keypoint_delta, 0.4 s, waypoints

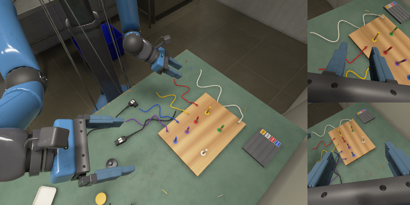R -78 337 96, 78 58 23, 29 0 -96, 94. L 90 543 472, 80 59 -7, -9 0 -100, 43. Base. Camera 762, -2 86 50, 100 3 0

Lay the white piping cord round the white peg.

R501509501500501499500501499 L582572536505515586450515579 B500500500
